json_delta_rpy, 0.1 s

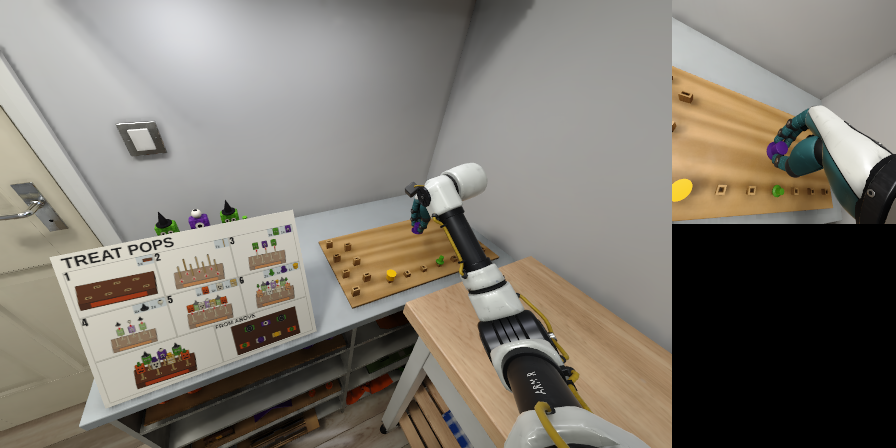R 543 -506 141, 0 -1 -100, 94 -33 1, 14, tips 15 30 125, 24 59 126, 7 60 125, -10 41 60, -22 40 54. Base. Head -23 33. Camera 114 -41 579, 72 -33 -61, -40 -92 3

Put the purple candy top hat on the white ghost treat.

{"arm": {"position": {"x": 8.5, "y": 24.2, "z": 6.7}, "rotation": {"roll": -0.1, "pitch": -0.3, "yaw": 0.4}, "grip": 0.00}}
